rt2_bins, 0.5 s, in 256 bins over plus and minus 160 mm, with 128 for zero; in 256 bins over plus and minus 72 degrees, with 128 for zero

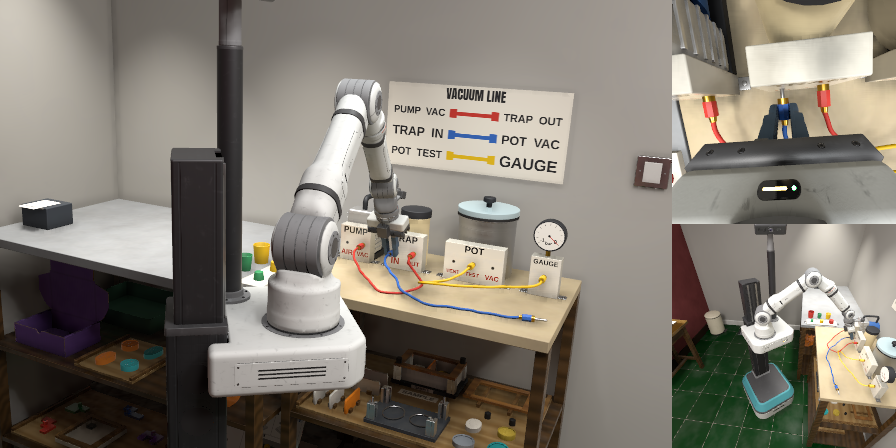R 412 574 62, 24 28 -93, 77 -64 0, 16. Base. Camera -163 -1274 636, 21 95 -25, 98 -20 4

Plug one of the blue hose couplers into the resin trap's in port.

0 140 143 128 128 128 128 254 128 128 128
